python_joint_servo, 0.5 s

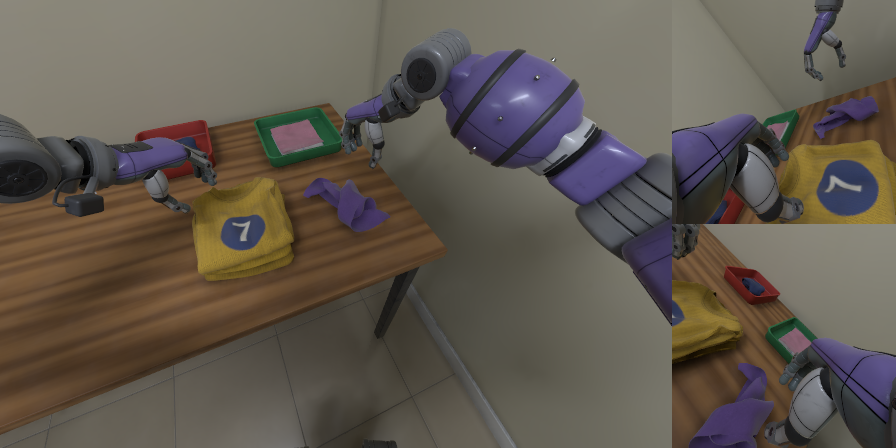R joints 97 30 -63 84 65 -67 7, 618 -52 170, 0 0 -100, 75 66 0, 50, tips 15 14 124, 21 79 125, 4 80 125, -13 80 121. L joints 69 78 -46 122 68 -42 16, 499 248 178, 20 -11 -97, -85 48 -23, 49, tips 15 -15 124, 21 -79 125, 4 -79 125, -13 -79 121. Torso joints 412. Base. Head 0 52. Camera 168 0 506, 62 0 -78, 0 -100 0
right.servo_j([1.691, 0.516, -1.097, 1.474, 1.138, -1.171, 0.129])
right.gripper.move(0.050)
right.move_thumb(0.015, 0.014, 0.124)
right.move_index(0.021, 0.079, 0.125)
right.move_middle(0.004, 0.080, 0.125)
right.move_ring(-0.013, 0.080, 0.121)
left.servo_j([1.199, 1.367, -0.802, 2.126, 1.189, -0.734, 0.275])
left.gripper.move(0.049)
left.move_thumb(0.015, -0.015, 0.124)
left.move_index(0.021, -0.079, 0.125)
left.move_middle(0.004, -0.079, 0.125)
left.move_ring(-0.013, -0.079, 0.121)
torso.move(0.412)
base.move(0.000, 0.000, 0.000)
head.move(-0.001, 0.902)

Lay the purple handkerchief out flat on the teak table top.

right.servo_j([1.614, 0.630, -1.074, 1.512, 1.293, -1.147, -0.168])
right.move_middle(0.004, 0.079, 0.125)
right.move_ring(-0.013, 0.079, 0.121)
left.move_thumb(0.015, -0.014, 0.124)
left.move_index(0.021, -0.078, 0.125)
head.move(-0.002, 0.902)
